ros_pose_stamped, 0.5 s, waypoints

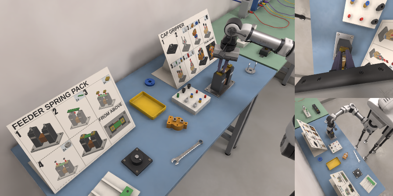R 675 -251 1018, 1 1 -100, 91 41 1, 12. Base. Camera 305 697 1736, 48 -53 -69, -74 -67 0
pose: {position: {x: 0.6750, y: -0.2506, z: 1.0181}, orientation: {x: 0.545, y: 0.839, z: 0.004, w: 0.001}}
gripper: {position: 0.0122}
base: {forward: 0.0000, left: 0.0000, turn_left: 0.000}

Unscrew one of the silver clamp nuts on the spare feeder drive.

pose: {position: {x: 0.6749, y: -0.2509, z: 1.0192}, orientation: {x: 0.035, y: 0.999, z: 0.002, w: 0.000}}
gripper: {position: 0.0002}
